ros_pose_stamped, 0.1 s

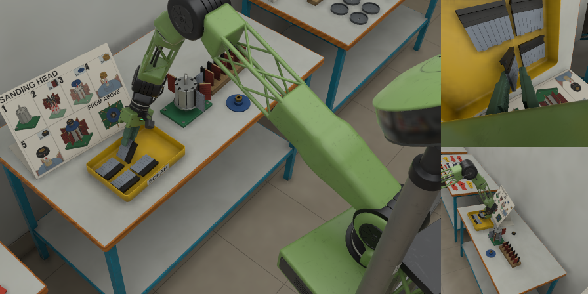R 883 303 52, -13 48 -87, -23 84 50, 20. Base. Camera -320 775 1506, 53 -38 -76, -56 -83 3
pose: {position: {x: 0.8834, y: 0.3033, z: 0.0515}, orientation: {x: 0.131, y: -0.957, z: -0.255, w: 0.034}}
gripper: {position: 0.0200}
base: {forward: 0.0000, left: 0.0000, turn_left: 0.000}

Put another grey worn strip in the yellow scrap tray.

pose: {position: {x: 0.8855, y: 0.2978, z: 0.0615}, orientation: {x: 0.131, y: -0.957, z: -0.255, w: 0.035}}
base: {forward: 0.0001, left: -0.0002, turn_left: 0.000}
